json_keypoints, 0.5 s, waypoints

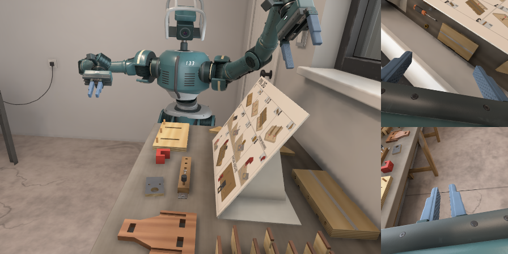R 490 -240 984, 81 29 -51, 34 -94 0, 18. L 609 486 1199, 51 28 -81, -75 -31 -58, 110. Base. Camera 1320 368 1240, -90 -22 -37, -25 97 5
{"right": {"points": [392.6, -275.4, 1044.6, 483.7, -222.8, 983.9, 496.4, -258.2, 983.9]}, "left": {"points": [547.6, 452.8, 1296.1, 560.4, 465.7, 1160.9, 658.0, 506.4, 1236.5]}, "base": [0.0, 0.0, 0.000]}

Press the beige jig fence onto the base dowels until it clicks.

{"right": {"points": [392.8, -274.7, 1044.7, 483.8, -222.1, 983.9, 496.5, -257.6, 984.0]}, "left": {"points": [555.5, 485.7, 1174.6, 586.2, 483.3, 1041.7, 643.2, 572.8, 1116.7]}, "base": [0.0, -0.2, 0.000]}
